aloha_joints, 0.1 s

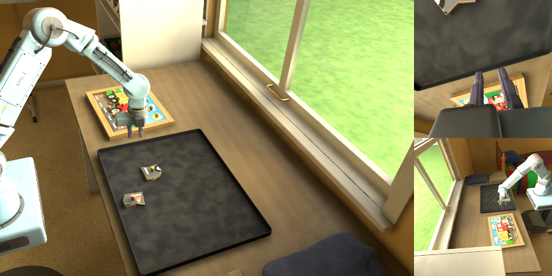R joints -39 42 -28 105 17 48 80, 541 166 847, 0 0 -100, -99 14 0, 25. Torso joints 469. Base. Camera 254 -912 1689, 37 70 -61, 91 -41 7
[-0.676, 0.727, -0.496, 1.825, 0.294, 0.830, 1.389, 0.35, 0.469, 0.000, 0.000, 0.000]

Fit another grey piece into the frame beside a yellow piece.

[-0.560, 0.717, -0.481, 1.846, 0.285, 0.820, 1.280, 0.35, 0.469, 0.000, 0.000, 0.000]
